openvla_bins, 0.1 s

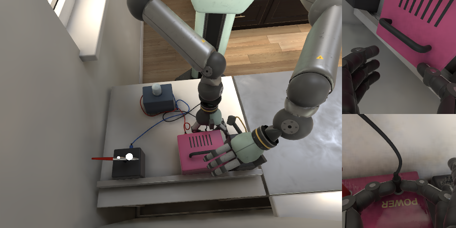R 147 82 710, 11 70 71, 99 -12 -3, 5, tips 0 -14 129, 23 78 145, 0 9 132, -23 77 145. L 148 150 547, -56 55 62, 71 -6 70, 57, tips 0 37 144, 23 -38 146, 0 -38 147, -23 -38 147. Base. Camera 1470, -6 -47 -88

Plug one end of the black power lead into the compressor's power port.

128 128 128 128 128 128 0 128 128 128 128 128 128 128 128 128 128 128 128 128 128 128 128 128 128 149 128 128 128 128 128 128 128 128 128 128 128 128 128 128 128
